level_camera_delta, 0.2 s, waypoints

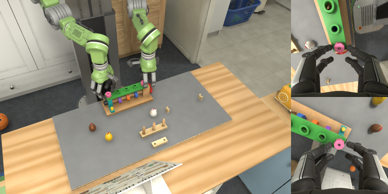R -167 757 699, 0 100 0, -63 0 -78, 35, tips 18 -26 147, 18 25 147, -18 24 146, -18 -24 146. L 24 757 769, 0 100 0, -19 0 98, 35, tips 18 25 147, 18 -26 147, -18 -24 146, -18 24 147. Base. Camera 869, 2 75 66, 100 -2 0

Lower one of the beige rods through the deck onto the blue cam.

R500499500500500500499t500500500i500500499m500501500r500499500 L500499500500500500499t500500500i500500500r500500500 B500500500
